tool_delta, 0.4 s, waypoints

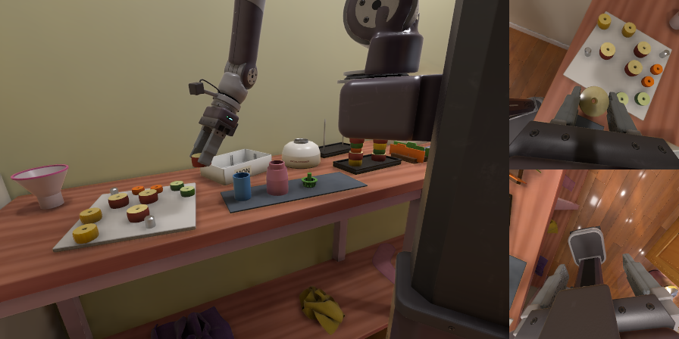R 623 33 551, 0 100 0, 87 0 -49, 94. L -136 149 565, -47 83 -30, -55 -1 84, 45. Base. Camera 1141, -2 31 95, 100 5 0

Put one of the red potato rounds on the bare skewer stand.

R500500500500500500500 L392523395475498538490 B500500500
